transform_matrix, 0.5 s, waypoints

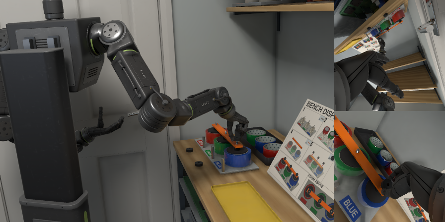R 263 -578 115, 0 0 -100, 71 -70 0, 15, tips 12 20 104, 12 57 105, 5 38 53, -9 35 47, -18 35 43. L 251 -72 204, 28 -39 88, -1 91 41, 81, tips 13 10 103, 18 -89 104, 3 -90 105, -11 -90 102, -24 -88 86. Base. Camera -1088 -735 607, 92 29 -27, 28 -96 -7
right matrix: 0.704 0.710 -0.002 0.263 0.710 -0.704 -0.002 -0.578 -0.003 0.000 -1.000 0.115; gripper: 0.015; thumb: 0.012 0.020 0.104; index: 0.012 0.057 0.105; middle: 0.005 0.038 0.053; ring: -0.009 0.035 0.047; little: -0.018 0.035 0.043
left matrix: 0.960 -0.010 0.279 0.251 0.124 0.911 -0.394 -0.072 -0.251 0.413 0.876 0.204; gripper: 0.081; thumb: 0.013 0.010 0.103; index: 0.018 -0.089 0.104; middle: 0.003 -0.090 0.105; ring: -0.011 -0.090 0.102; little: -0.024 -0.088 0.086
base: 0.000 0.000 0.000

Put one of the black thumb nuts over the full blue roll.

right matrix: 0.704 0.710 -0.002 0.263 0.710 -0.704 -0.003 -0.577 -0.003 0.000 -1.000 0.104; gripper: 0.000; thumb: 0.014 0.035 0.100; index: 0.015 0.042 0.101; ring: -0.009 0.035 0.048
left matrix: 0.960 -0.010 0.280 0.251 0.124 0.911 -0.394 -0.072 -0.251 0.413 0.875 0.204
